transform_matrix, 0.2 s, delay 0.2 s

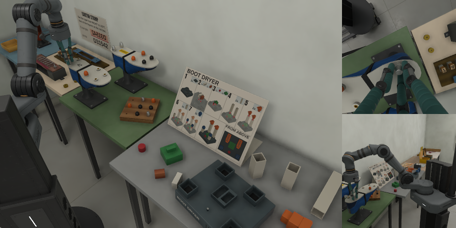R 574 -215 246, -1 0 -100, 63 78 -1, 22. Base. Camera -899 -469 992, 75 -16 -65, -24 -97 -4
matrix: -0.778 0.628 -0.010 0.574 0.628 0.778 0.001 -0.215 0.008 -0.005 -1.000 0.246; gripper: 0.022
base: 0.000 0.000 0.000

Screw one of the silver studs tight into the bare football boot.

matrix: -0.042 0.999 -0.008 0.574 0.999 0.042 -0.005 -0.216 -0.005 -0.008 -1.000 0.246; gripper: 0.016
